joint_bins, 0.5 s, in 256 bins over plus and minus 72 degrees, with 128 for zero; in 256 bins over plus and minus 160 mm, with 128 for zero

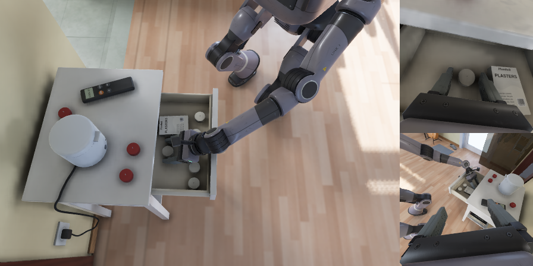R joints 67 54 -28 100 -71 89 -47, 460 -230 379, 24 74 -62, 96 -8 28, 94. L joints 56 10 -40 35 -107 47 -50, 683 119 19, 49 -56 -67, -73 -68 3, 60. Torso joints 172. Camera 804 415 912, -25 -28 -93, -73 68 -1

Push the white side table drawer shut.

128 128 128 128 128 128 128 255 125 137 126 146 125 133 141 164 128
